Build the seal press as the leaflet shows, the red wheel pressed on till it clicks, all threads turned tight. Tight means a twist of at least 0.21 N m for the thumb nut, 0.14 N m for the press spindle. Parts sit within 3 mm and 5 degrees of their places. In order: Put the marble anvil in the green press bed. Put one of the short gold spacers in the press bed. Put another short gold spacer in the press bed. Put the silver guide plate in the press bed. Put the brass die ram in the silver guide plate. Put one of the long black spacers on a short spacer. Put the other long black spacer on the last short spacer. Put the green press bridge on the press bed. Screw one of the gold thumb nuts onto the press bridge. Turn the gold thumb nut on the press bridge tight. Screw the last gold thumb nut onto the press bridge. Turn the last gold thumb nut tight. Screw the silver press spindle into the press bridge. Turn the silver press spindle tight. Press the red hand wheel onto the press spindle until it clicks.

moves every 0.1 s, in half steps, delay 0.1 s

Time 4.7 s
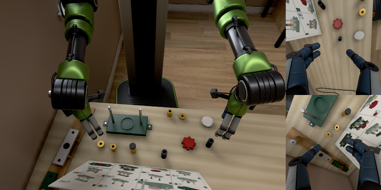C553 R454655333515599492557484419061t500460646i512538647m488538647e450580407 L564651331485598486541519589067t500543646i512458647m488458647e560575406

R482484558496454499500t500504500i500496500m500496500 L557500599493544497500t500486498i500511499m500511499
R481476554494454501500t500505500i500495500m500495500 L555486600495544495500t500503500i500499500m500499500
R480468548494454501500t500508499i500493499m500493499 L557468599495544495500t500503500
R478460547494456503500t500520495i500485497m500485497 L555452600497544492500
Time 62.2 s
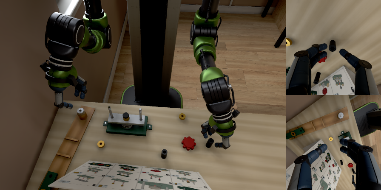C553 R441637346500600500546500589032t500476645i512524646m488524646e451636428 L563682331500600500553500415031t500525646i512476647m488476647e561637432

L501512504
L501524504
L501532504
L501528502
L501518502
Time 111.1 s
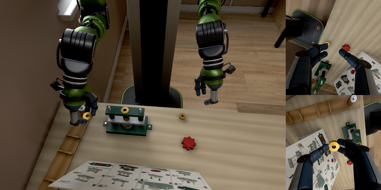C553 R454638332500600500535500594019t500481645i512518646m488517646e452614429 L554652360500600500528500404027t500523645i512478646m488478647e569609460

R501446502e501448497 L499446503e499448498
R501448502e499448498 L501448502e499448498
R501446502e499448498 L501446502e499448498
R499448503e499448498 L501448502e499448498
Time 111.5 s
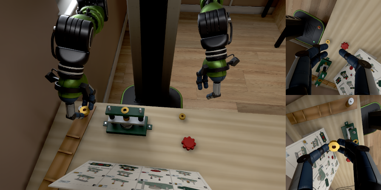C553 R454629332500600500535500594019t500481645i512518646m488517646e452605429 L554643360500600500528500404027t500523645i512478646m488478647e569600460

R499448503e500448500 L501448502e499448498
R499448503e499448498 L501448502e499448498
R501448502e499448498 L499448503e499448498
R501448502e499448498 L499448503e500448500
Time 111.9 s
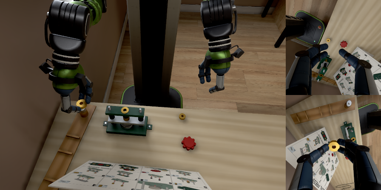C553 R454620332500600500535500594019t500481645i512518646m488517646e452596429 L554634360500600500528500404027t500523645i512478646m488478647e569591460

R501452502e500448500 L499452503e500448500
R501458502e499448503 L501460502e500448500
R499470503e499460503 L501472502e500460500
hold
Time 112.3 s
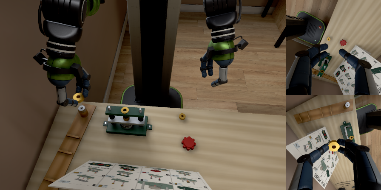C553 R454613332500600500535500594019t500481645i512518646m488517646e452587430 L554626360500600500528500404027t500523645i512478646m488478647e569582460

hold
hold
B499500499
B493504489
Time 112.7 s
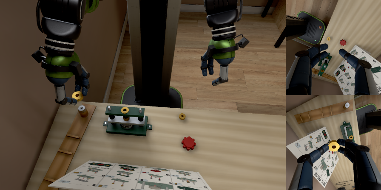C553 R454612332500600500535500594019t500481645i512518646m488517646e452584430 L554625360500600500528500404027t500523645i512478646m488478647e569579460

B483510472
R503496507 B471517454
B465521444
B464522443
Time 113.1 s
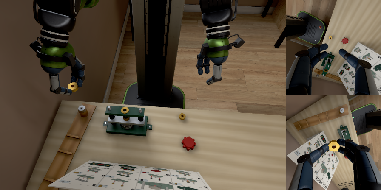C553 R447612344500600500544500590019t500481645i512518646m488517646e455584440 L549626363501600500519500402027t500523645i512478646m488478647e573579462

B470518452
B480511469
hold
hold
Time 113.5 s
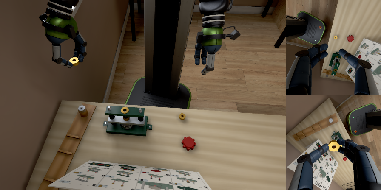C553 R445610366500600499554501584019t500481645i512518646m488517646e462584459 L548625372500600499507499400027t500523645i512478646m488478647e583579464

hold
hold
hold
hold
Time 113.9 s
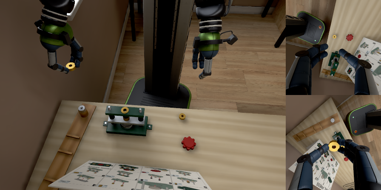C553 R442612362500600500554500584019t500481645i512518646m488517646e462584459 L546626368501600500507500400027t500523645i512478646m488478647e582579464

hold
hold
hold
hold
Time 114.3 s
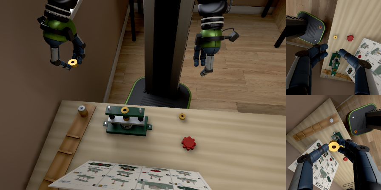C553 R444611364500600500554500584019t500481645i512518646m488517646e462584459 L547625370500600500507500400027t500523645i512478646m488478647e583579464

hold
hold
R513516501500494500500
R527538497500490500500
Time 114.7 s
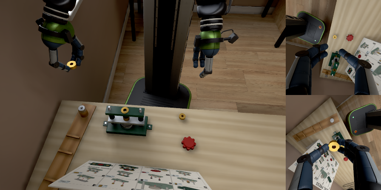C553 R443612363500600500554500584019t500481645i512518646m488517646e462584459 L547625369500600500507500400027t500523645i512478646m488478647e582579464

R541568490500482500500
R550586482500478500500
R556600480500474500500
R559602481498472501500
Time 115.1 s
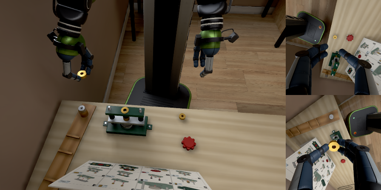C553 R450623361500600500545500589019t500481645i512518646m488517646e463585461 L547625369500600500507500400027t500523645i512478646m488478647e582579464

R560602483497472499500
R560598483497474499500
R551586484499478498500
R542572487500482500500
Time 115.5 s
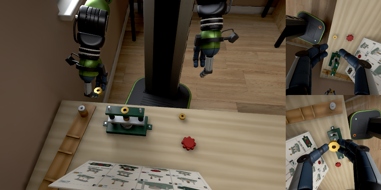C553 R460641357500600500530500595019t500481645i512518646m488517646e464585461 L547625369500600500507500400027t500523645i512478646m488478647e582579464

R526552493500488500500
R513534499
R503516501
hold
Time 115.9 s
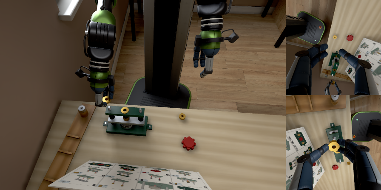C553 R465650356500600500523500597019t500481645i512518646m488517646e464584458 L547625369500600500507500400027t500523645i512478646m488478647e582579464

hold
hold
hold
R500516504499500498500
R500534504
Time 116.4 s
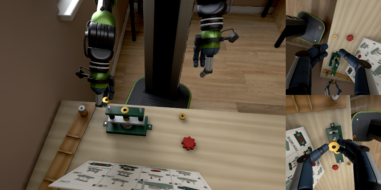C553 R465651356500600500523500597019t500481645i512518646m488517646e464584458 L547625369500600500507500400027t500523645i512478646m488478647e582579464

R502542506
R500534504
R501522502
R501514502
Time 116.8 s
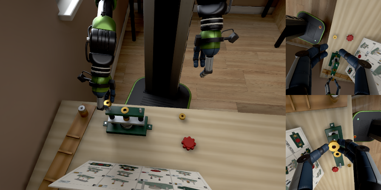C553 R465657356500600500523500597019t500481645i512518646m488517646e464584458 L547625369500600500507500400027t500523645i512478646m488478647e582579464

R501510502
R501510502
R499510503
R499510503
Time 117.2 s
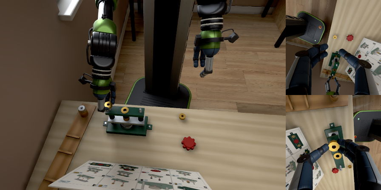C553 R465659356500600500523500597019t500481645i512518646m488517646e464584458 L547625369500600500507500400027t500523645i512478646m488478647e582579464

hold
hold
hold
hold
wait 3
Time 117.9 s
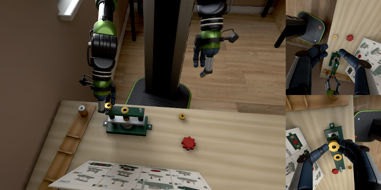C553 R465661356500600500523500597019t500481645i512518646m488517646e464584457 L547625369500600500507500400027t500523645i512478646m488478647e582579464

hold
R499506503
R498514501500504500500
R498514501500522500500
R499508503500548500500
R498500504500582500500
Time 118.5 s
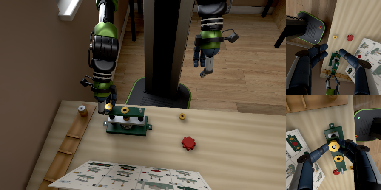C553 R465663356501600500530500595019t500481645i512518646m488517646e464584456 L547625369500600500507500400027t500523645i512478646m488478647e582579464

R497500502500610500500
R497500502498628501500
R497500502499638503500
R498498504499640503500
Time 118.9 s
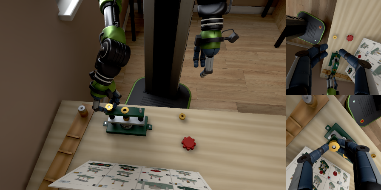C553 R465663356501600500581499559019t500481645i512518646m488517646e466583450 L547625369500600500507500400027t500523645i512478646m488478647e582579464

R498498504501640502500
R498498504501640502500
R498498504502640499500
R498498504502642499500
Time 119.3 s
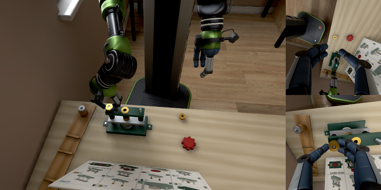C553 R465663357500600499598500480019t500481645i512518646m488517646e469579436 L547625369500600500507500400027t500523645i512478646m488478647e582579464

R500498504502642499500
R500498504502640499500
R500498504502640499500
R499498503502640499500
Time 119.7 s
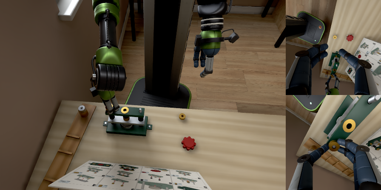C553 R465663357499600499551500414019t500481645i512518646m488517646e468572422 L547625369500600500507500400027t500523645i512478646m488478647e583579464

R499498503501642497500
R499498503501642497500
R501498502499642498500
R501498502499642498500
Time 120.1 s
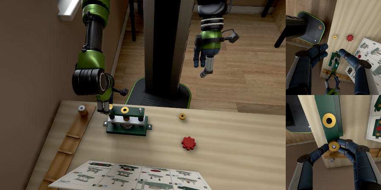C553 R465663357499600500471500404019t500481645i512518646m488517646e463570418 L547625369500600500507500400027t500523645i512478646m488478647e583579464

R501498502499642498500
R500498500498642497500
R500498500498642497500
R500498500496642498500
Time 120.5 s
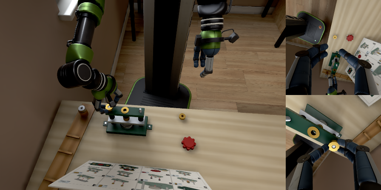C553 R465663357498600501410499456019t500481645i512518646m488516646e459575427 L547625369500600500507500400027t500523645i512478646m488478647e583579464

R500498500496642498500
R499498498496642498500
R497498499496642498500
R497498499497638499500
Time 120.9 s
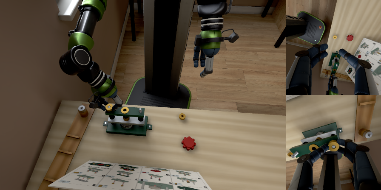C553 R465663357500600502407499537019t500481645i512518646m488516646e460581442 L547625369500600500507500400027t500523645i512478646m488478647e583579464

R497498499496634500500
R497498499496622500500
R498498501496610500500
R497498499496578500500
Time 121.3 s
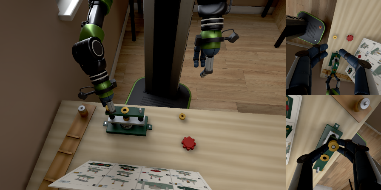C553 R465663356501600502459499591019t500480645i512517646m488515646e462584454 L547625369500600500507500400027t500523645i512478646m488478647e582579464

R497498499496544500500
hold
hold
hold
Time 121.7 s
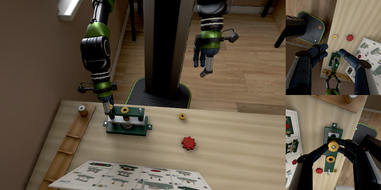C553 R465663356501600500485500599019t500480645i512517646m488516646e463584457 L547625369500600500507500400027t500523645i512478646m488478647e582579464

R497498499498496501500t500512496i500492498m500492497
R497498499498490501500t500505498i500496499m500496499
R498496501498470501500t500499500i500501500m500501500
R498494501498444501500t500498500i500501500m500502500
R498494501500414500500t500497500i500503500m500503500
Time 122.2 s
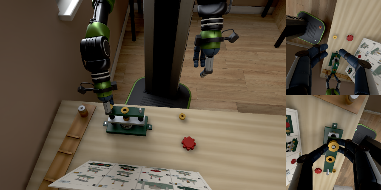C553 R465663356500600501479500598021t500479645i512518646m488516646e463584457 L547625369500600500507500400027t500523645i512478646m488478647e582579464

R500492500499392498500t500497500i500504500m500504500
R502492499499376498500t500496500i500505500m500507500
R503492501499364498500i500504500
R503494501499358498500m500504500
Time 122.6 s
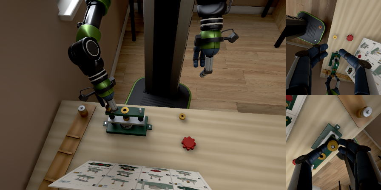C553 R465662357500600501430499571029t500475645i512522646m488521647e462583451 L547625369500600500507500400027t500523645i512478646m488478647e582579464

R503496501499354498500t500501500
R501498502501354497500t500501500i500501500
R499498503502354499500
R499498503502356499500
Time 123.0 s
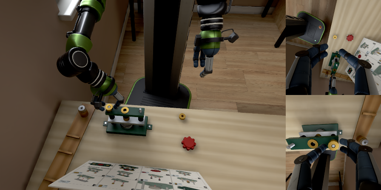C553 R465662357500600500400499494033t500474645i512524646m488524647e459579437 L547625369500600500507500400027t500523645i512478646m488478647e582579464

R500496504503356501500
R500496504503356501500
R499496503501354502500
R498498504500354500500
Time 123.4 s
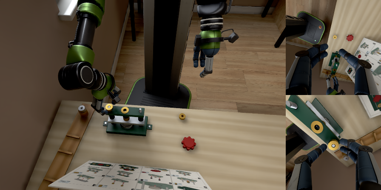C553 R465662357500600500440500420033t500475645i512524646m488524647e460572422 L547625369500600500507500400027t500523645i512478646m488478647e583579464

R498498504501354502500
R499498503501356502500
R499498503501356502500
R499498503501356502500
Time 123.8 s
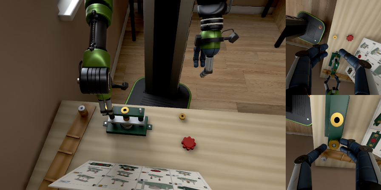C553 R464662357500600499522500402033t500475645i512524646m488524647e465570419 L547625369500600500507500400027t500523645i512478646m488478647e583579464

R498498501501354502500
R498498501501354502500
R498500501500354500500
R498500501498356501500
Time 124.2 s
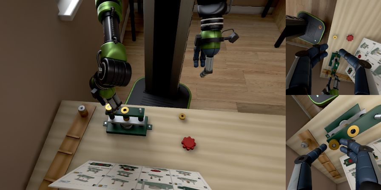C553 R464662357500600500588500453033t500475645i512524646m488524647e469576429 L547625369500600500507500400027t500523645i512478646m488478647e583579464

R498500501498356501500
R499498503498356501500
R501498502498354501500
R501500502497362499500
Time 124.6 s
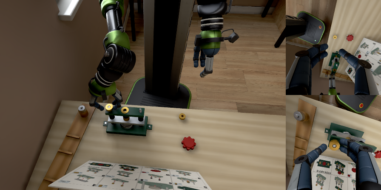C553 R464662356500600500593500536033t500475645i512524646m488524647e467582444 L547625369500600500507500400027t500523645i512478646m488478647e582579464

R501500502497370499500
R500500500497388499500
R499500498497406499500
R499500498497436499500
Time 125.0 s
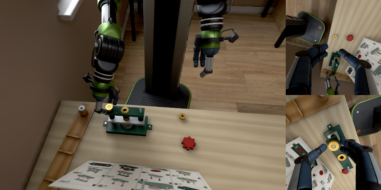C553 R465662357500600501540499592033t500475645i512524646m488524647e465584455 L547625369500600500507500400027t500523645i512478646m488478647e582579464

R500500500497466499500
hold
hold
hold
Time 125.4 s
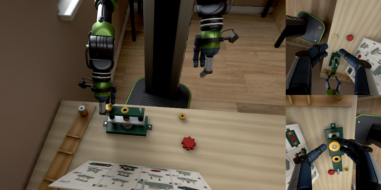C553 R465662356500600499513500599033t500475645i512524646m488524647e464584457 L547625369500600500507500400027t500523645i512478646m488478647e582579464

hold
hold
R499498503500502500500t500505500i500495500m500495500
R501498502503504501500
R501498502503506501500t500505500m500495500
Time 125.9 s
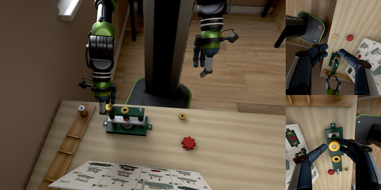C553 R465662356501600499514500599029t500477645i512523647m488523647e464584457 L547625369500600500507500400027t500523645i512478646m488478647e582579464

Rt500505500i500495500m500495500
R499498503500506500500t500505500i500495500m500499500
R499498503500510500500t500500499i500495500
R499500503500524500500t500503499i500499499m500497499
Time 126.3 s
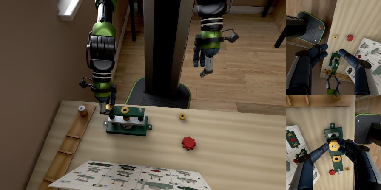C553 R465662356500600501517499599022t500481646i512518647m488520647e464584457 L547625369500600500507500400027t500523645i512478646m488478647e582579464

R499500503500542500500t500507497i500496498m500492498
R499500503500572500500t500509497
R499498503500598500500t500509497i500495499m500492498
R499498503498620501500t500510497i500495499
